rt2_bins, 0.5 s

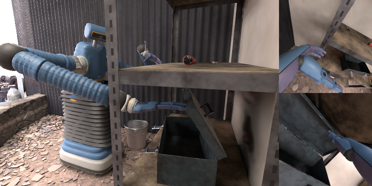R 885 -556 180, 63 3 -77, 77 4 63, 32, tips 62 121 84, 27 160 111, 4 175 115, -18 163 112. L 601 92 421, 28 -83 -48, -82 -46 32, 116, tips 15 27 139, 23 -111 142, 6 -111 142, -11 -111 137. Camera 1031 -1158 454, -39 90 -20, 92 40 -1

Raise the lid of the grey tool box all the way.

0 187 140 135 128 110 123 185 128 128 128 128 128 128 128 126 130 128 128 128 128 128 128 128 128 128 0 128 128 128 128 128 128 128 128 128 128 128 128
